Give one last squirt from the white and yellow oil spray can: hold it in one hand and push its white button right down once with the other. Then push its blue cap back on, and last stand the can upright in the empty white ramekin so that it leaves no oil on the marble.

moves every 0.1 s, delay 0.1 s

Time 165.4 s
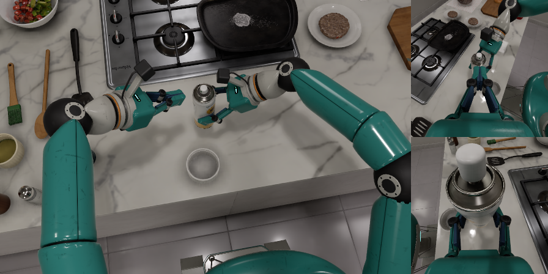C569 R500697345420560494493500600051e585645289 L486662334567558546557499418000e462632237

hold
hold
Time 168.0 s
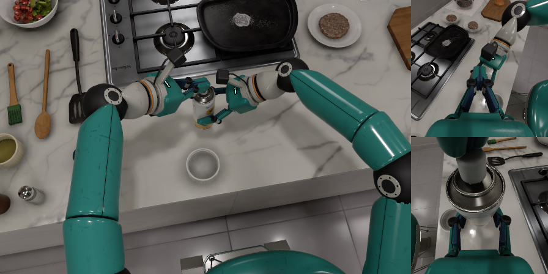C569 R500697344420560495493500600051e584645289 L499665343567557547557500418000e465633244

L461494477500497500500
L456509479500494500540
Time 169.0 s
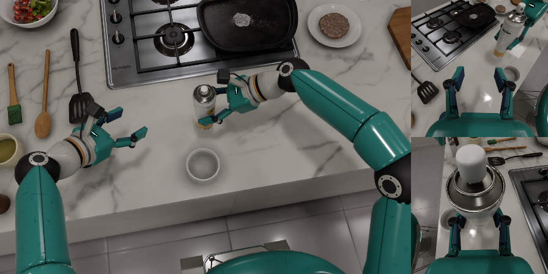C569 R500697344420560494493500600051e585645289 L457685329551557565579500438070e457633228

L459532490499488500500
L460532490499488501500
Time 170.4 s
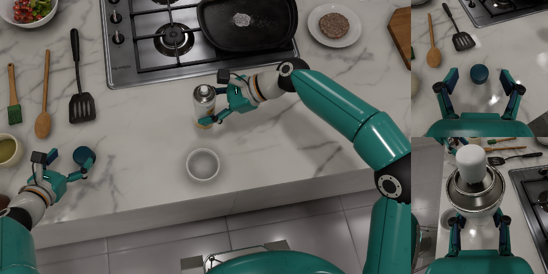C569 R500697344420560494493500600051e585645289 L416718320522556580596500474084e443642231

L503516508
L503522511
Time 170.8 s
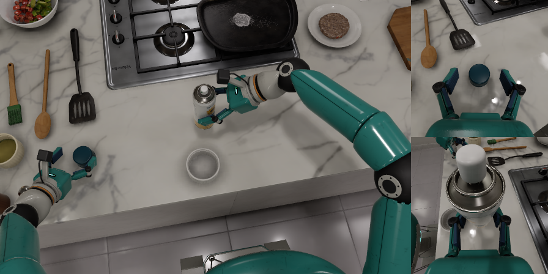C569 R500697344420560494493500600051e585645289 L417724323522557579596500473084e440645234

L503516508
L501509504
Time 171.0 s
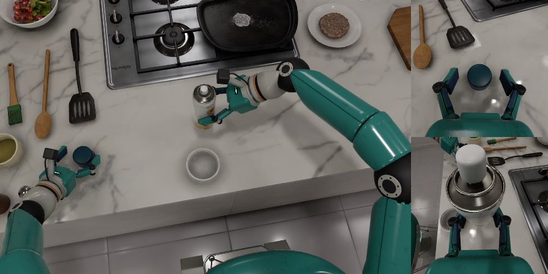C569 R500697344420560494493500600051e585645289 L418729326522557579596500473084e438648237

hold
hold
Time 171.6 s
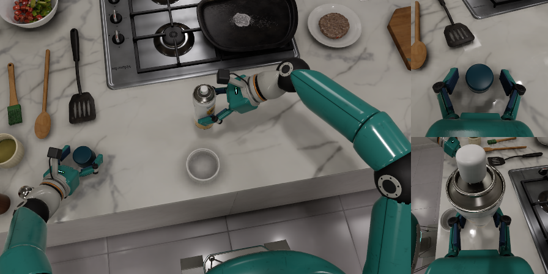C569 R500697344420560494493500600051e585645289 L418731327522557579596500473082e437649239

L501499499500500500460
L500499500500500500460
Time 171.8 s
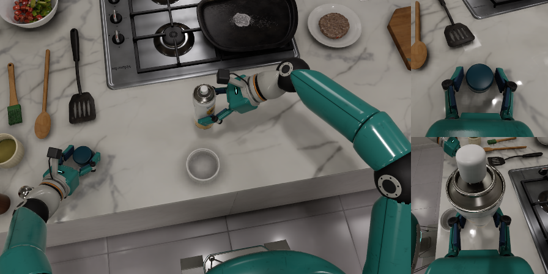C569 R500697344420560494493500600051e585645289 L418731327522557579596500473059e437649239

L500499500500500500490
L500499499500500500490
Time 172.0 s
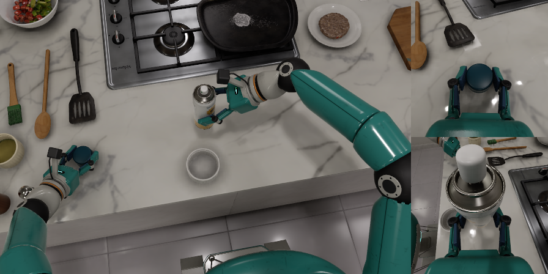C569 R500697344420560494493500600051e585645289 L418731327522557579596500474051e437649239

L500497499500500500490
L500488499
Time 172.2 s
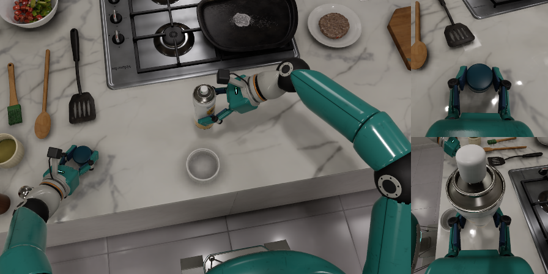C569 R500697344420560494493500600051e585645289 L418731327522557579596500473051e437649239

L501477500
L505464500500502500500
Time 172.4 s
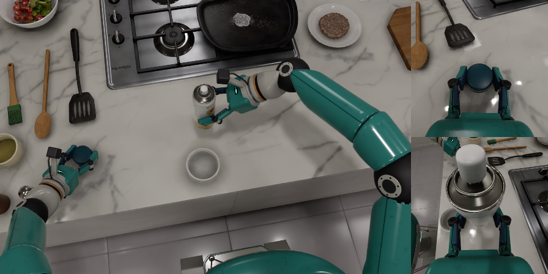C569 R500697344420560494493500600051e585645289 L418730327522557579596500474051e438648238

L510456500500504500500
L518455499500506500500
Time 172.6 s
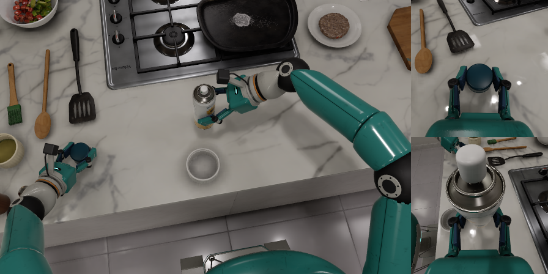C569 R500697344420560494493500600051e585645289 L419723327523557579596500473051e441645236

L528457499500509500500
L535460500500512500500
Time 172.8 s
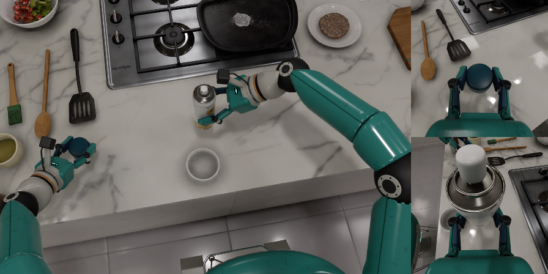C569 R500697344420560494493500600051e585645289 L422713327526557578595500469051e445641233

L539463500500514500500
L540465500501514499500
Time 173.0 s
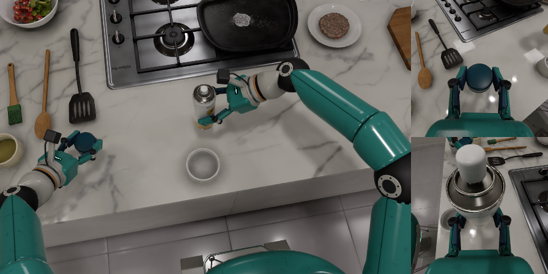C569 R500697344420560494493500600051e585645289 L430704327532557575592500461051e449638231

L540466500501514499500
L541466499500515500500
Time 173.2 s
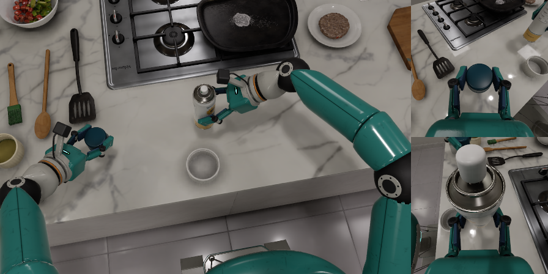C569 R500697344420560494493500600051e585645289 L439697327540557572587500451051e452636230

L541465499500515500500
L541465500500514499500
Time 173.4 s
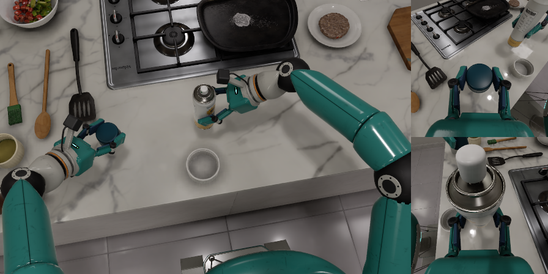C569 R500697344420560494493500600051e585645289 L447690327547557567582500442051e454634229

L540465500500514499500
L541466501500514500500
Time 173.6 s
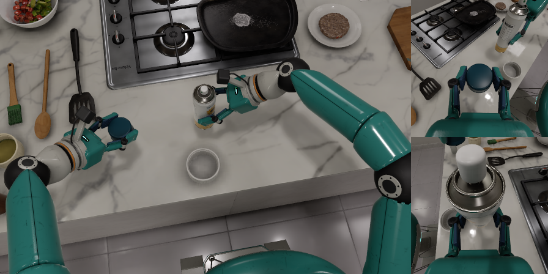C569 R500697344420560494493500600051e585645289 L457682327554557562575500434051e456633228

L541467502501513500500
L539469505501511499500
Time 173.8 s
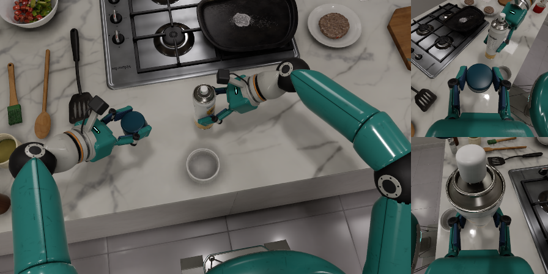C569 R500697344420560494493500600051e585645289 L465675327560557555568500426051e458632229

L536473507500508499500
L528480509500505499500
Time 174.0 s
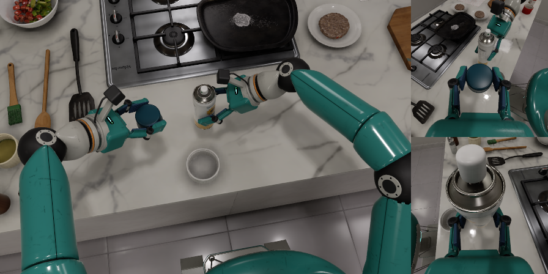C569 R500697344420560494493500600051e585645289 L474668328565557550561500421051e459632231

L520486509
L510492506
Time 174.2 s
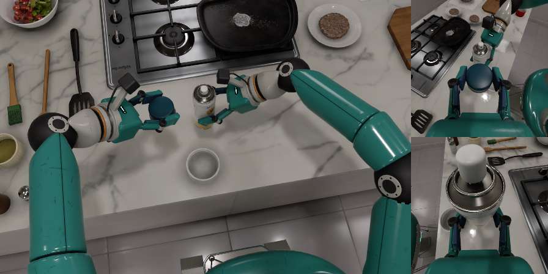C569 R500697344420560494493500600051e585645289 L481664330567557547558500418051e461632233

hold
hold
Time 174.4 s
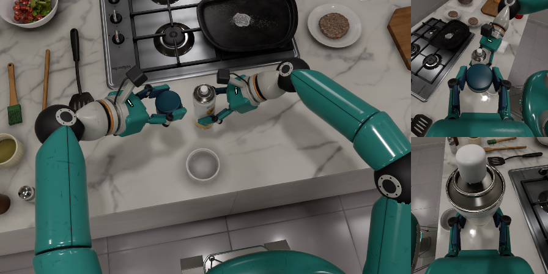C569 R500697344420560494493500600051e585645289 L483662332567557547558500418051e461632235

hold
L508499505
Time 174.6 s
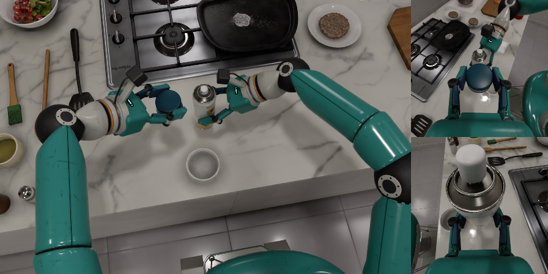C569 R500697344420560494493500600051e585645289 L483662332568557547558500418051e461632235

L518498511
L525498516
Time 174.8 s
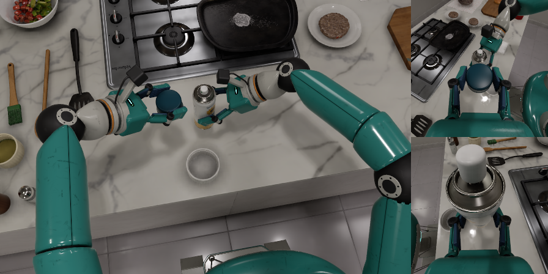C569 R500697344420560494493500600051e585645289 L484662333568556547558500418051e462632235

L528498519
L528499519501500500500
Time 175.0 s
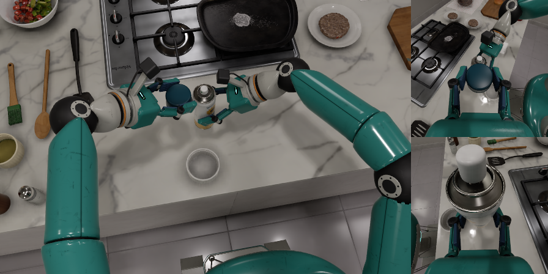C569 R500697344420560494493500600051e585645289 L490662337568557547557499418051e463632238

L526500517
L518504512
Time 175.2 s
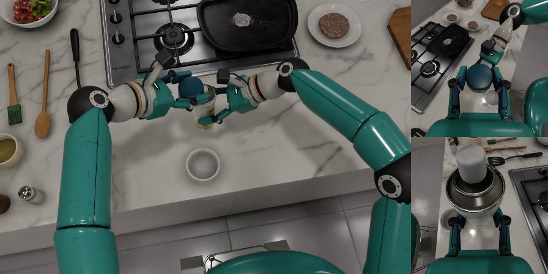C569 R500697344420560494493500600051e585645289 L496662341568557547557500418051e465633242

L510510506
L504513501
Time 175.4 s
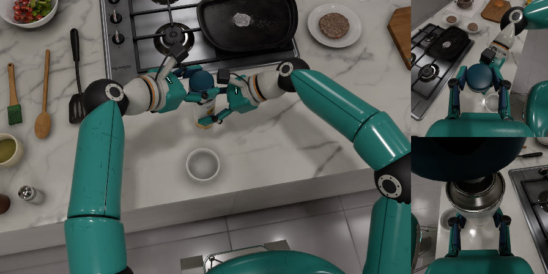C569 R500697344420560494493500600051e585645289 L500663344567557547557500418051e466633245

L501514499
L500513499
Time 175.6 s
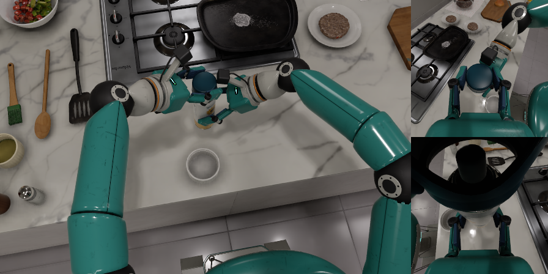C569 R500697344420560494493500600051e585645289 L501667345568556547557500418051e466634245

L500510499
L500508499
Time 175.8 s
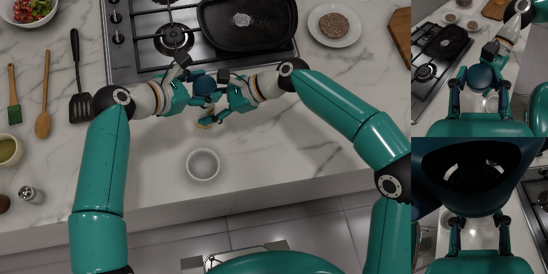C569 R500697344420560494493500600051e585645289 L502670345568556547557500418051e466634245

L500508499
L500509499
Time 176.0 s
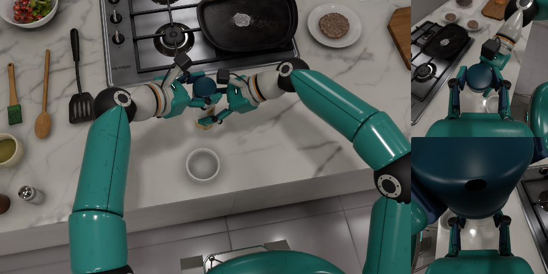C569 R500698344421561494493501600051e585645289 L501671345568556548558500418051e465634245

L500510499
L501509499
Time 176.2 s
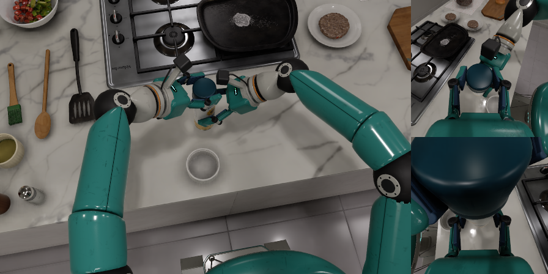C569 R500699344421561494493501600051e584645289 L501672345568556548558500418051e465634245

L501507499
L502503499
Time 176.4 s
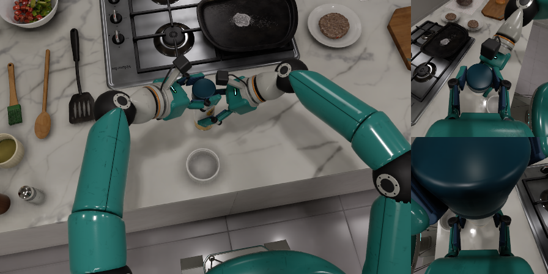C569 R500699344421561494493501600051e584646289 L501673345568555548558501418051e465634245

L502499499
L502496499
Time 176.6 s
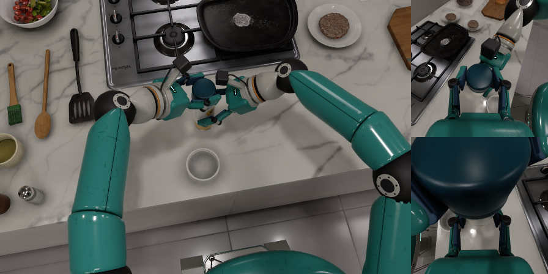C569 R500698344421561494493501600051e584645289 L501672345568556548558501418051e465634245

L501495499
L501497499
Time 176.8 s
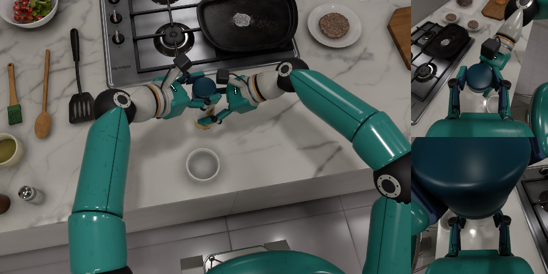C569 R500697344421560494493501600051e584645289 L501671345567556548558501418051e465634245

hold
hold
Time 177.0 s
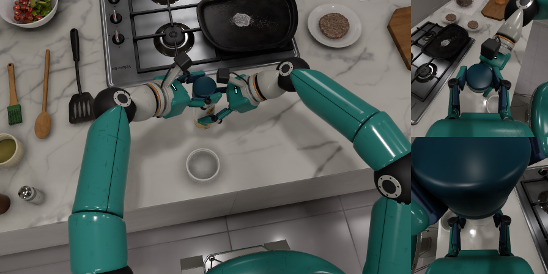C569 R500697344420560494493501600051e585645289 L501671345567556548558501418051e465634245

L500497499
L500496499
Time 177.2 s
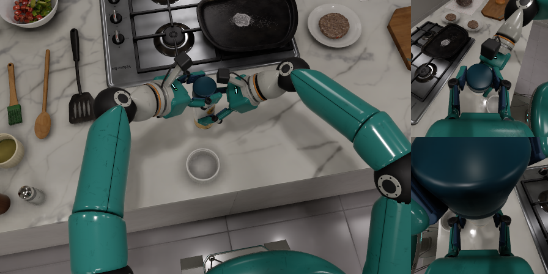C569 R500697344420560494493501600051e585645289 L501671345567556548558501418051e465634245

hold
hold
L500497499499500500523
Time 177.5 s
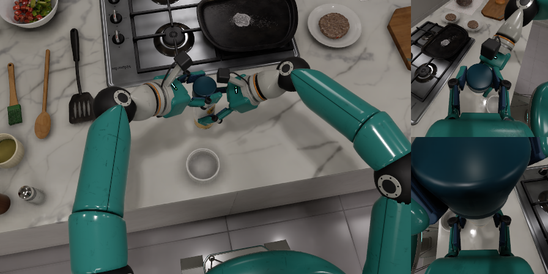C569 R500697344420560494493501600051e585645289 L501670345567556548557501418051e466634245

hold
hold
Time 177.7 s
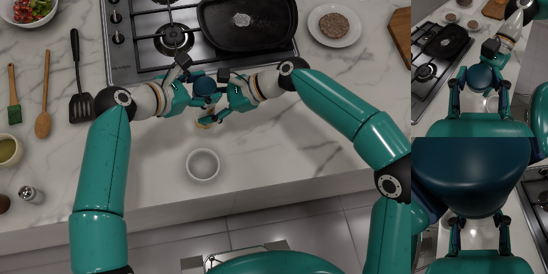C569 R500697344420560494493501600051e585645289 L501670345567557548557501418051e466634245

hold
hold
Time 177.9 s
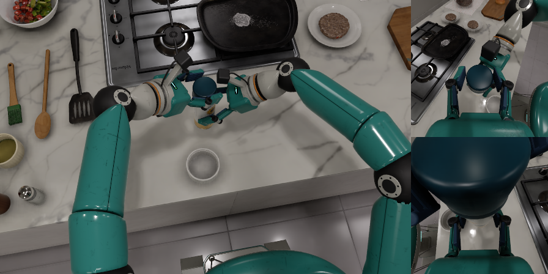C569 R500697344420560494493500600051e585645289 L501670345567556548558500418063e466634245

hold
L499499498
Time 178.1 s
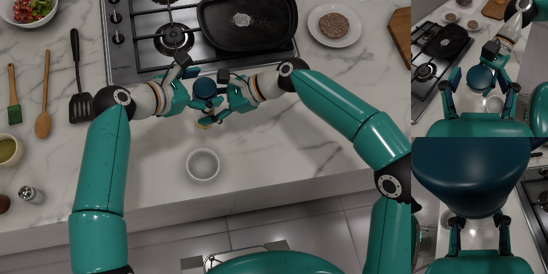C569 R500697344420560494493500600051e585645289 L501670345567557547557500418074e466634245

L493496493
L485493488
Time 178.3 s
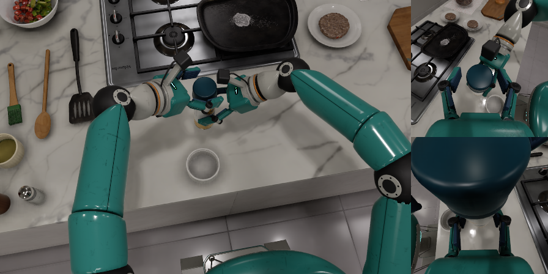C569 R500697344420560494493500600051e585645289 L501670344567557547557500418074e466634245

L475490482
R500499497 L469489477
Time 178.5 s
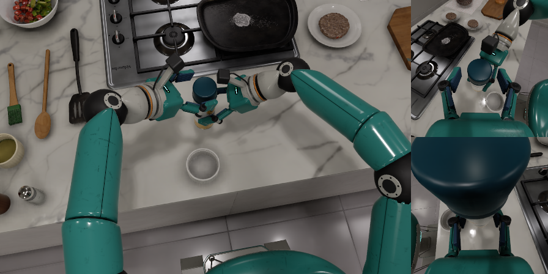C569 R500697344420560494493500600051e585645289 L497668342567557547557500418074e465633243

R500501490 L465489474
R500502481 L463490473
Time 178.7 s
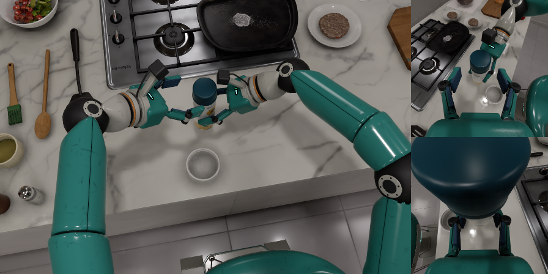C569 R500698343420560494493500600051e585645289 L489666336567556548558500418074e463632239

R499505470 L464491473
R499506463 L467492475
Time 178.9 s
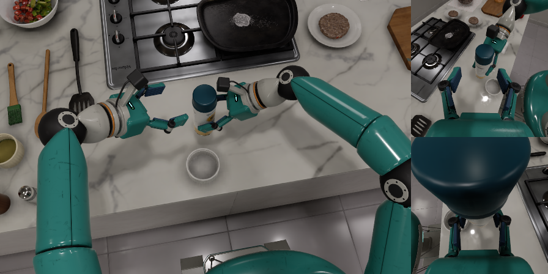C569 R500699339420560494493500600051e586643287 L481665331567556548558500418074e461632234

R499507460 L474494481499500501500
R500507462 L482496487
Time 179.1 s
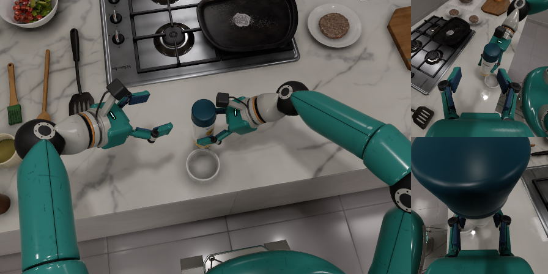C569 R500701330420560495493500600051e588640282 L474663326567556548558500418074e460632231

R500506469 L491497493
R500504478
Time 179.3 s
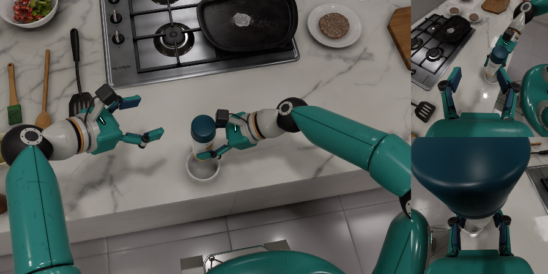C569 R499703322420560495493500600051e589637278 L471663323567557547558500418074e459631229

R500501488 L500499500
R500499496
